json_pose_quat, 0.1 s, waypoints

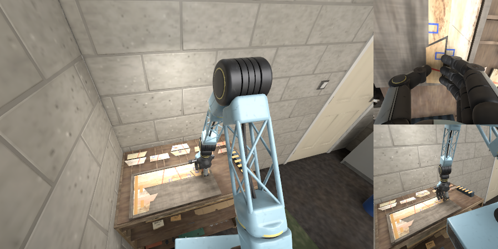R 586 63 54, 9 2 -100, 98 19 9, 20, tips 0 -23 176, 30 21 178, 0 21 178, -30 21 178. Base. Camera 26 199 886, 79 -4 -61, -5 -100 0
{"arm": {"position": [0.586, 0.063, 0.054], "rotation": [0.028, 0.635, 0.771, 0.037], "gripper": 0.020, "thumb": [0.000, -0.023, 0.176], "index": [0.030, 0.021, 0.178], "middle": [0.000, 0.021, 0.178], "ring": [-0.030, 0.021, 0.178]}, "base": [0.000, 0.000, 0.000]}

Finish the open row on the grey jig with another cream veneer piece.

{"arm": {"position": [0.589, 0.067, 0.051], "rotation": [0.027, 0.631, 0.774, 0.035], "gripper": 0.005, "thumb": [0.000, -0.018, 0.174], "index": [0.030, 0.018, 0.178], "middle": [0.000, 0.019, 0.178], "ring": [-0.030, 0.018, 0.177]}, "base": [0.000, 0.000, -0.001]}
